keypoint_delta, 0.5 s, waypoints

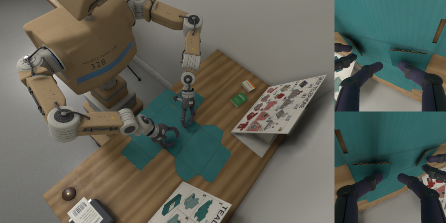R 110 877 312, 68 73 3, 46 -45 76, 25, tips 0 -21 145, 0 21 147. L 180 879 395, 10 74 -67, 66 46 59, 26, tips 0 22 147, 0 -21 147. Base. Camera 1755, 7 88 47, 100 -8 0

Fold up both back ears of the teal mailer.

R499505500498503498503498504t500500500i500500500 L500505500502502502496498497t500499499i500499500 B500500500
